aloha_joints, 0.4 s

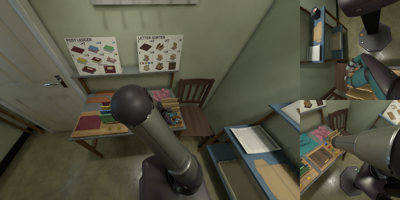R joints -57 37 -47 122 -17 50 -115, 382 -78 258, 40 -83 -38, -69 0 -72, 19, tips 15 29 125, 24 62 126, 6 64 126, -10 40 66, -21 39 60. Torso joints 744. Base. Camera 20 148 867, 66 -6 -75, -9 -100 0
[-0.990, 0.638, -0.816, 2.122, -0.305, 0.865, -2.006, 0.20, 0.015, 0.029, 0.125, 0.024, 0.062, 0.126, 0.006, 0.064, 0.126, -0.010, 0.040, 0.066, -0.021, 0.039, 0.060, 0.744, 0.000, 0.000, 0.000]

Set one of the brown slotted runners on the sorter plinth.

[-0.888, 0.583, -0.878, 2.197, -0.160, 0.516, -1.805, 0.14, 0.015, 0.032, 0.124, 0.024, 0.062, 0.126, 0.006, 0.062, 0.126, -0.010, 0.040, 0.067, -0.021, 0.039, 0.060, 0.744, 0.000, 0.000, 0.000]
